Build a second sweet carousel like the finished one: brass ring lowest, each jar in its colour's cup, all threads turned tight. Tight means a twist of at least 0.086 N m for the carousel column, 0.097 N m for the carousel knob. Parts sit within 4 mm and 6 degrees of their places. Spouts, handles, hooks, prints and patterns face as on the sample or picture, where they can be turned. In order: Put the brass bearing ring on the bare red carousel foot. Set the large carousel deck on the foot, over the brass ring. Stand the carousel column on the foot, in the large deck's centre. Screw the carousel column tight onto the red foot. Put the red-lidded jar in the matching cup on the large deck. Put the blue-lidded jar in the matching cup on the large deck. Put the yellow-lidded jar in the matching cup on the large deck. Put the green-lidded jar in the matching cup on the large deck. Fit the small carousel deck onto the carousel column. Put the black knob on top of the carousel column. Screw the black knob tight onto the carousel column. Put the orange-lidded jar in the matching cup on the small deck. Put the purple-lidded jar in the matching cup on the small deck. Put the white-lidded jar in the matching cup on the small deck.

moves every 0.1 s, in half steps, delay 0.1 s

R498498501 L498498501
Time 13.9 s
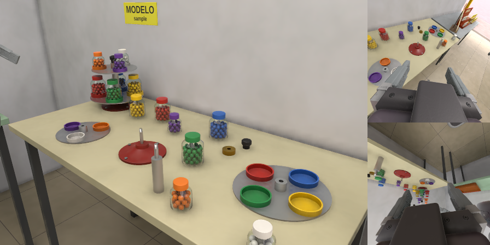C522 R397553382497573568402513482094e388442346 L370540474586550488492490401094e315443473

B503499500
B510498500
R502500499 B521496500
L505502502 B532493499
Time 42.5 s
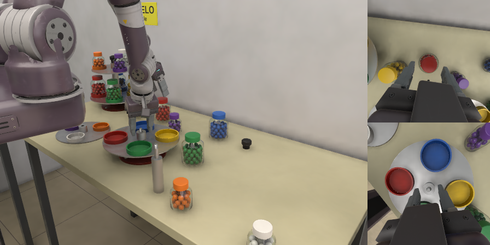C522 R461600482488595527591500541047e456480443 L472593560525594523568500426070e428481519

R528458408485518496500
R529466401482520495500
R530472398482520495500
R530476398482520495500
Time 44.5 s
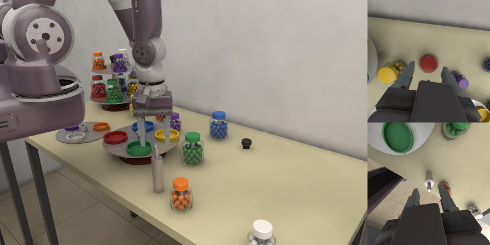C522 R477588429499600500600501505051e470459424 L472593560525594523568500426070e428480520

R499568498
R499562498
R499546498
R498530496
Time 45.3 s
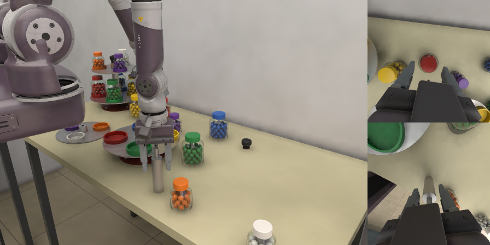C522 R477605429499600500600501505051e470478424 L472593560525594523568500426070e428480520

hold
R500498500
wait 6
R497500499502500499460
R497500499502500499460
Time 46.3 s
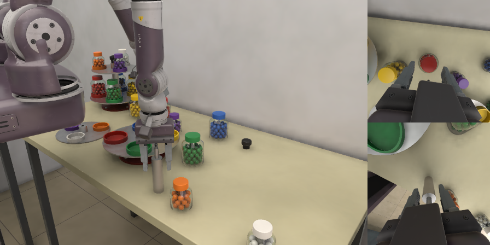C522 R478604429500600500600500505051e471478424 L472593560525594523568500426070e428480520

R499498498500500500460
R499498498500500500490
R499498498500500500490
R497498499500500500490
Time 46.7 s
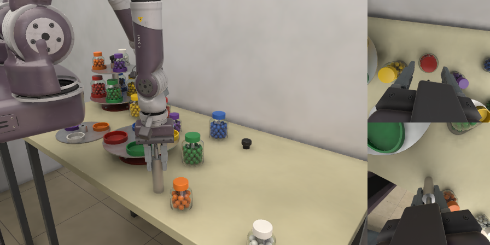C522 R478605429500600500600500505029e470478423 L472593560525594523568500426070e428480520

R497494499
R497482499
R496466502e487470495 Le499502498
R494446511500498500500
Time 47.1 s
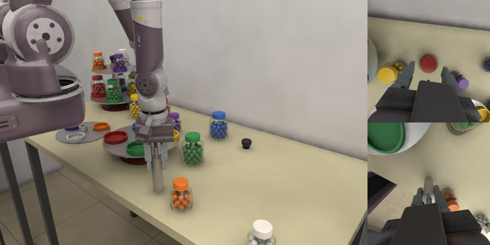C522 R477603429500600500600500505029e470476424 L472593560525594523568500426070e428480520

R491436519500492500500e461448492 Le501502502
R490446527498480501500
R489460529496468502500e504462538
R487472535498462501500e482478519
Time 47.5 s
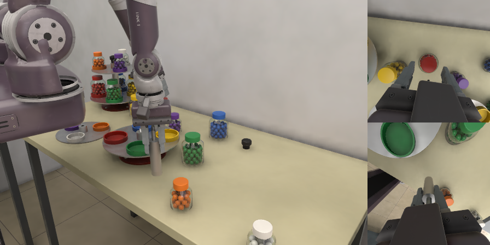C522 R476592433501600501599499512029e468465426 L471593559525594523568500426070e428480520

R486476537500462500500
R484476536497462499500
R485478540500460500500
R486482542500460500500
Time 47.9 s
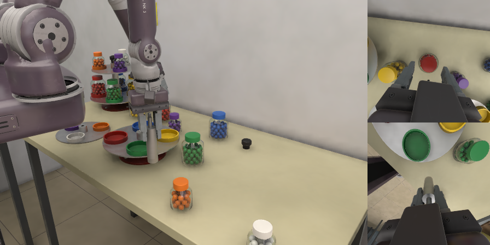C522 R473587440500600500592500538029e467460434 L472593560525594524568500426070e428480520

R486482542500462500500 L499498498
R485484540500462500500
R486486542500462500500
R484488543500462500500
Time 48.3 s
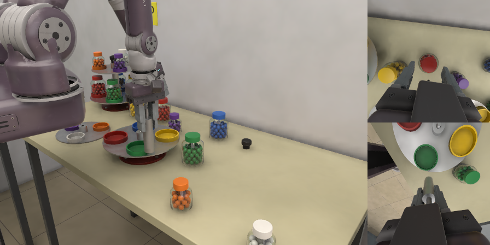C522 R470584449500600500578500563029e463457439 L472593560525594523568500426070e428480520

R484488543502462499500
R484490543502462499500
R484492541500462500500
R484492541500460500500
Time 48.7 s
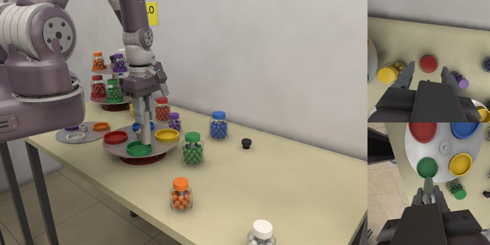C522 R467582458500600500557500582029e458457442 L472593560525594523568500426070e428480520

R484492541502460499500
R484492543503462501500
R484492543501462502500
R485492540500462500500
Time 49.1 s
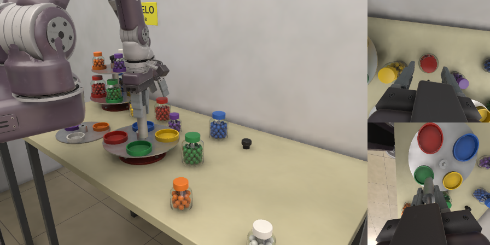C522 R464580468500600500532500595029e454457445 L472593560525594523568500426070e428480520

R485490538502464499500
R487492533502470499500
R489494525500476500500
R493494519500482500500
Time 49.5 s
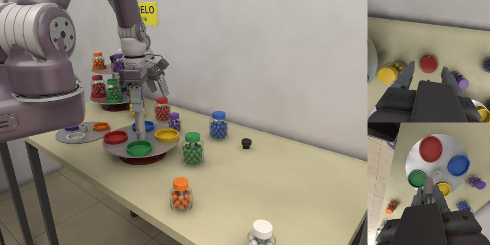C522 R461579476500600500506500600029e451458448 L472593560525594523568500426070e428480520

R496496511500490500500
R497498504500496500500
R499498498
hold
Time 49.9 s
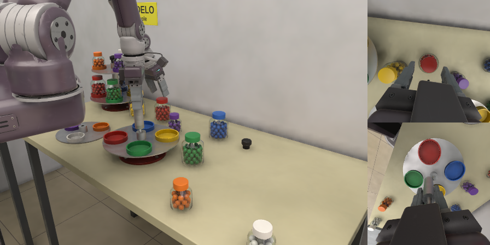C522 R460579479500600499498501600029e450459450 L472593560525594523568500426070e428480520

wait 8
R498498510
R499500521
R500508524
R499516518503498501500
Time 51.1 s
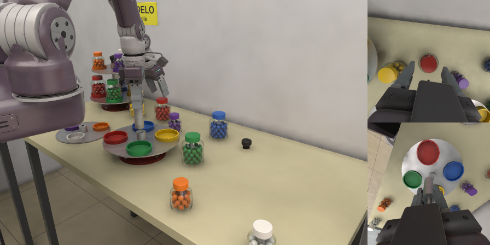C522 R460579481500600499498501600029e450460451 L472593560525594523568500426070e428480520

R498518510
R498516501502500499500
R499512498
hold
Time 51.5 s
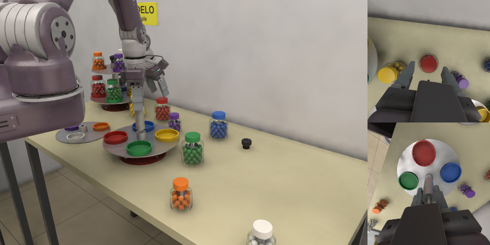C522 R460582484500600499497501600029e450462453 L471593560525594523568500426070e428480520

hold
R500502500
R497490499
R486480498
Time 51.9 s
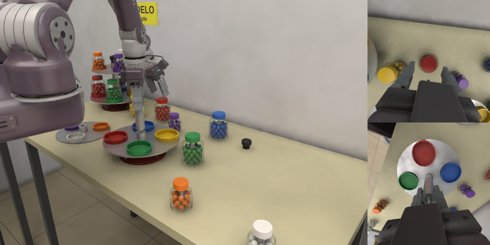C522 R460582484500600500497500600029e450462453 L472593560525594523568500426070e428481520

R473472495 L498496496500500500500
R471478496
R476490496 L498496496
R486498498
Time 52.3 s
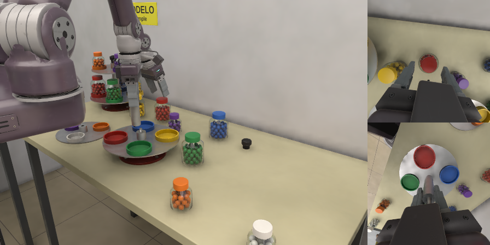C522 R456578484500600500497500600029e447459451 L472593560525594523568500426070e428480520

R495498498
hold
hold
R498498496
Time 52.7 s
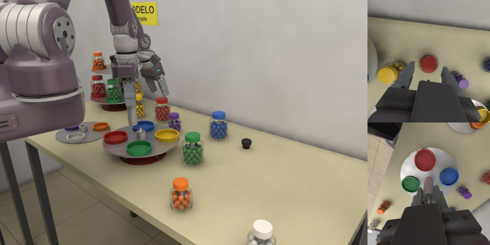C522 R455578484500600500497500600029e446459451 L472593560525594523568500426070e428480520

hold
hold
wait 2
R514500498
R528502498
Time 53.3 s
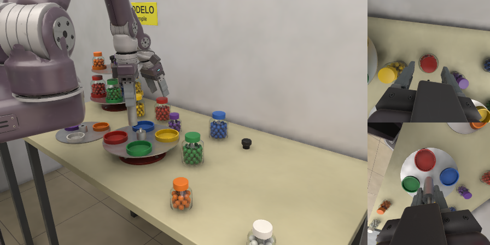C522 R455578484500600500497500600029e446459451 L472593560525594523568500426070e428480520

R530512499
R522520499
R512524497
R503518496
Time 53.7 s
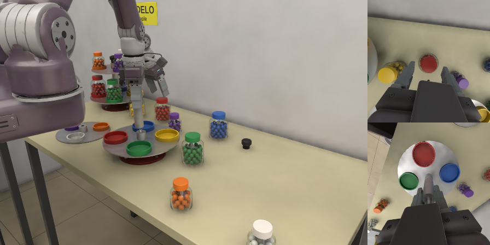C522 R460581484500600500497500600029e450462452 L472593560525594523568500426070e428480520

R498510496
hold
hold
R497498495500544500504
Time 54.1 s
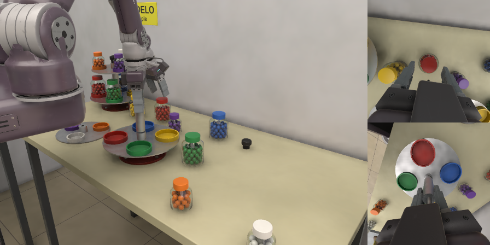C522 R461584485500600500497500600029e450464454 L472593560525594523568500426070e428480520

R497498495501588502500
R497498495501608502500
R497498495501610502500
R497498495501612502500
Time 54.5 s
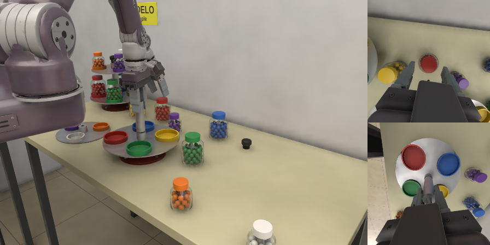C522 R461584484500600500545500589029e450464454 L472593560525594523568500426070e428480520

R497498495501612502500
R497498495503612501500
R497498495503610501500
R498498496503610501500
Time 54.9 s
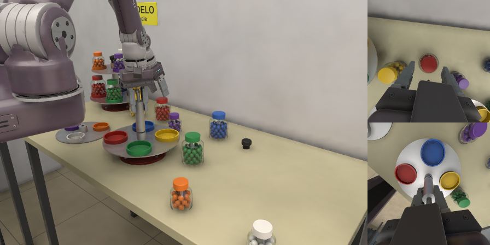C522 R460584484500600499596500529029e450464454 L472593560525594523568500426070e428480520

R498498496503610501500
R498498496503610501500
R498498496503612501500
R498498496501612502500
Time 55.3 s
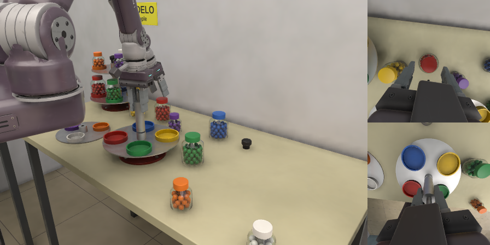C522 R460584484500600499588500453029e450464454 L472593560525594523568500426070e428480520

R498498496503612501500
R498498496503610501500
R498498496503610501500
R498498496503610501500
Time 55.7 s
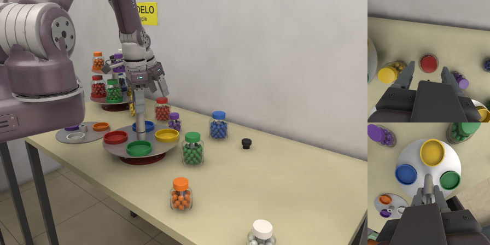C522 R460584484500600499527499404029e450464454 L472593560525594523568500426070e428480520

R498498496503610501500
R498498496503610501500
R498498496503610501500
R498498496503610501500
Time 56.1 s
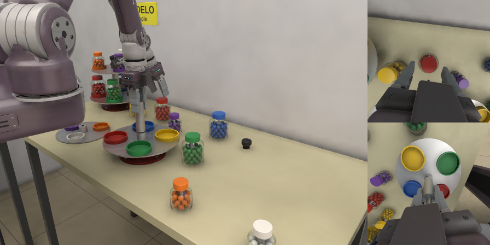C522 R460584485500600499450499413029e450464454 L472593560525594523568500426070e428480520

R498498496503610501500
R498498496503610501500
R498498496503604501500
R498498496502566499500
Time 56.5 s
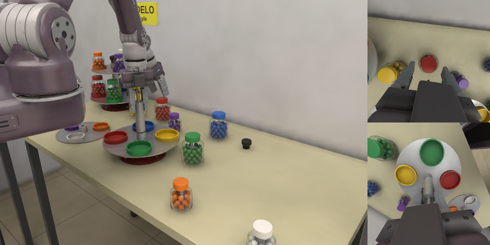C522 R460584485500600499403500475029e450464454 L472593560525594523568500426070e428480520

R497498495502526499500
hold
hold
R497500495502494499511
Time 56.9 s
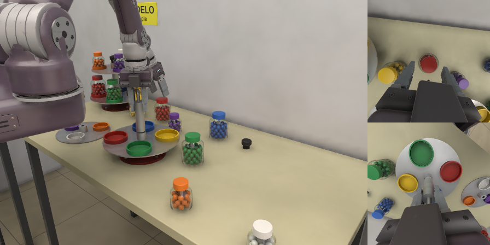C522 R460584485500600499400500504029e450464454 L472593560525594523568500426070e428480520

R497500495502482499500
R498498496502446499500
R501498497502410499500
R502498499502392499500
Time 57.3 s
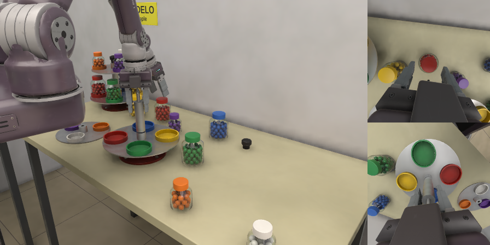C522 R460584484500600499401500486040e450464453 L472593560525594523568500426070e428480520

R501498497500390500500
R499498498500390500500
R499498498499388498500
R499498498499388498500
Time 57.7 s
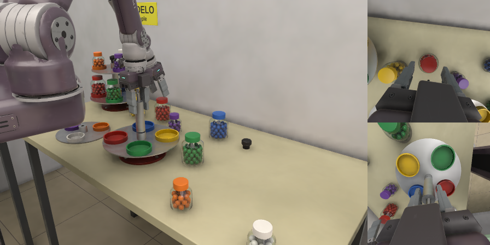C522 R460584484500600500440500420040e450464453 L472593560525594523568500426070e428480520

R498498496500388500500
R498500496500388500500
R500500496500390500500
R499498498500388500500
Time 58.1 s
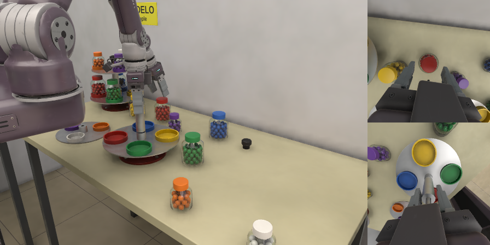C522 R460584484500600500517500401040e450464453 L472593560525594523568500426070e428480520

R499498498500388500500
R499498498499388498500
R498498496501390497500
R498498496502388499500
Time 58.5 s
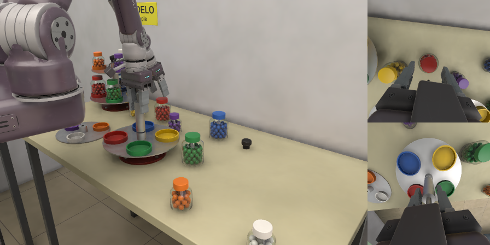C522 R460584484500600500583500444040e450465453 L472593560525594523568500426070e428480520

R501498497500388500500
R501498497499388498500
R499500498499388498500
R499498498500388500500
